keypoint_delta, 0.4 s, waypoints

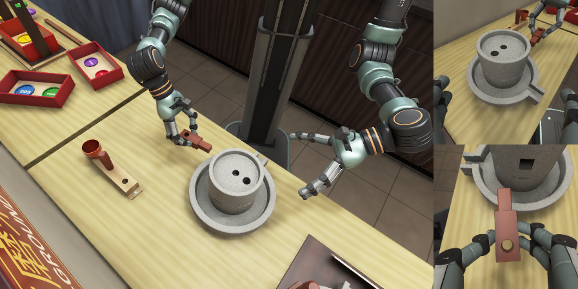R -58 595 454, 43 86 -27, -53 -1 -85, 24, tips 0 -19 145, 12 22 147, -12 22 147. L 220 526 327, -81 59 1, 1 1 100, 126, tips 0 83 141, 12 -82 142, -12 -82 142. Base. Camera 1491, 3 81 58, 100 -4 0

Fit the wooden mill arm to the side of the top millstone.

R515492477485499466494498497t500523490i500480493m500480493 L501500500499500500499500500t500501500i500500500m500500500 B500500500
